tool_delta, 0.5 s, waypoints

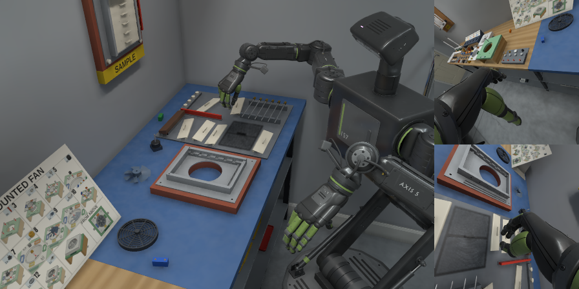R 29 801 1473, -6 99 15, -72 6 -69, 13, tips 15 33 124, 24 61 125, 6 61 125, -10 40 66, -21 39 60. L 190 710 667, 0 100 0, 91 0 41, 96, tips 15 12 123, 21 -106 124, 4 -106 125, -13 -107 122, -28 -104 102. Base. Camera 1744, -2 56 83, 100 3 0

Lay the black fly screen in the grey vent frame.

R551484488490515451501t500500500i500500500m500500500r500500500l500500500 L500500500 B500500500
